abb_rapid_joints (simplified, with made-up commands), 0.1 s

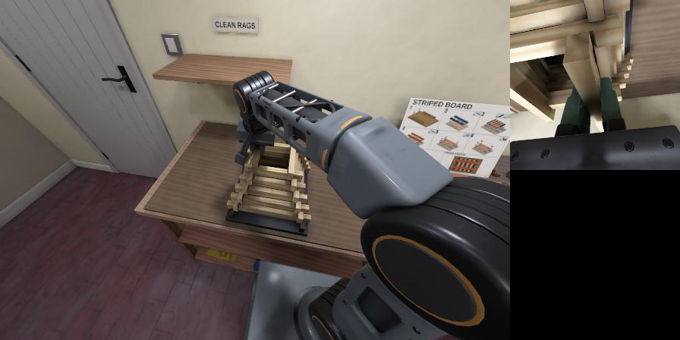R joints -40 2 95 -11 72 42, 405 248 1062, 26 -1 -97, 0 100 -1, 16. Torso joints 372. Base. Camera 17 182 1398, 66 13 -74, 20 -98 0
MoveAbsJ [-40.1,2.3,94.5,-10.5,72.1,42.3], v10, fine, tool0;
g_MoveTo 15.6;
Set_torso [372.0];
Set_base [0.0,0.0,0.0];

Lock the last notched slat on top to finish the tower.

MoveAbsJ [-39.8,2.4,95.6,-10.2,70.8,42.8], v50, fine, tool0;
g_MoveTo 0.2;
